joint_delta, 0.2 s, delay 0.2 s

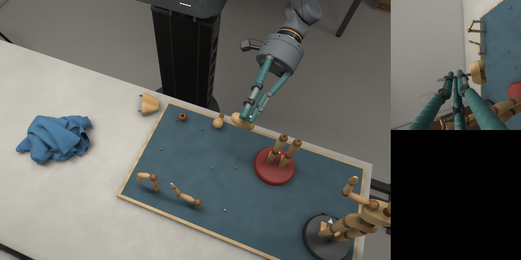R joints -8 -94 63 93 -90 95 -3, 403 365 296, 92 -16 -36, -38 -61 -69, 12. Torso joints 863. Base. Camera 800 379 891, -46 -17 -87, -36 93 1

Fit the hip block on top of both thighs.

R342605605362322687467488 T498
